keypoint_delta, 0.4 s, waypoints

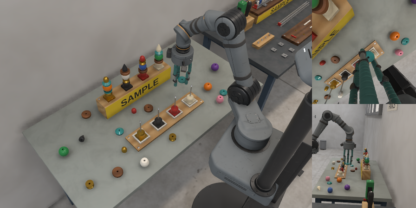R 118 1040 1040, 0 100 0, 72 0 70, 49. Base. Camera 2027, 0 76 65, 100 0 0

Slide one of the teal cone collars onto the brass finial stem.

R406456373517500491485501504 B500500500
